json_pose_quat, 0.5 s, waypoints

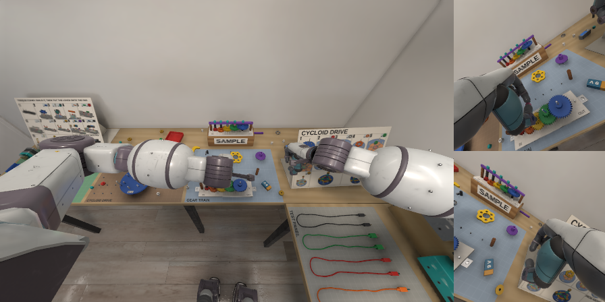R 547 -206 149, 0 0 -100, 99 15 0, 10, tips 24 36 133, 26 79 135, 9 55 92. L 471 67 119, 0 0 -100, -99 -15 0, 0, tips 24 -44 133, 27 -71 135, 8 -55 79. Base. Head 9 50. Camera 124 11 710, 64 10 -76, 15 -99 0
{"right": {"position": [0.547, -0.206, 0.149], "rotation": [0.001, 0.652, 0.758, 0.000], "gripper": 0.010, "thumb": [0.024, 0.036, 0.133], "index": [0.026, 0.079, 0.135], "middle": [0.009, 0.055, 0.092]}, "left": {"position": [0.471, 0.067, 0.119], "rotation": [0.002, -0.758, 0.652, 0.001], "gripper": 0.000, "thumb": [0.024, -0.044, 0.133], "index": [0.027, -0.071, 0.135], "middle": [0.008, -0.055, 0.079]}, "base": [0.000, 0.000, 0.000], "head": [0.150, 0.871]}

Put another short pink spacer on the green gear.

{"right": {"position": [0.547, -0.206, 0.150], "rotation": [0.001, 0.652, 0.758, 0.001], "index": [0.026, 0.080, 0.135], "middle": [0.009, 0.054, 0.092]}, "left": {"position": [0.469, 0.048, 0.088], "rotation": [0.002, -0.758, 0.653, 0.000], "thumb": [0.025, -0.050, 0.130], "index": [0.028, -0.066, 0.133], "middle": [0.009, -0.055, 0.079]}}
